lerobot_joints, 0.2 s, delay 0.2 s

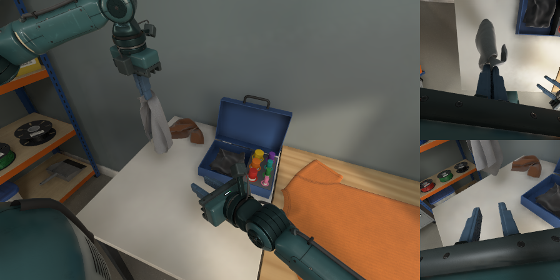R joints 83 80 -98 139 75 -14 3, 387 -118 179, 47 80 -38, 86 -51 0, 30. L joints 114 24 -83 81 104 -104 49, 491 92 339, 13 -2 -99, -19 -98 0, 2. Torso joints 363. Base. Camera 78 -235 605, 73 24 -64, 35 -93 5
{"right_j1.pos": 83.3, "right_j2.pos": 79.6, "right_j3.pos": -97.8, "right_j4.pos": 138.8, "right_j5.pos": 75.2, "right_j6.pos": -14.0, "right_j7.pos": 3.1, "right_grip.pos": 27, "left_j1.pos": 114.2, "left_j2.pos": 23.8, "left_j3.pos": -83.0, "left_j4.pos": 81.1, "left_j5.pos": 104.0, "left_j6.pos": -104.4, "left_j7.pos": 49.2, "left_grip.pos": 2, "t1.pos": 363.3, "forward.pos": 0.0, "left.pos": 0.0, "turn_left.pos": 0.0}

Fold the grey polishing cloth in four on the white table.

{"right_j1.pos": 83.3, "right_j2.pos": 79.6, "right_j3.pos": -97.8, "right_j4.pos": 138.9, "right_j5.pos": 75.1, "right_j6.pos": -14.0, "right_j7.pos": 3.2, "right_grip.pos": 27, "left_j1.pos": 114.2, "left_j2.pos": 23.8, "left_j3.pos": -83.0, "left_j4.pos": 81.1, "left_j5.pos": 104.0, "left_j6.pos": -104.4, "left_j7.pos": 49.2, "left_grip.pos": 0, "t1.pos": 363.3, "forward.pos": -0.1, "left.pos": 0.2, "turn_left.pos": 0.0}
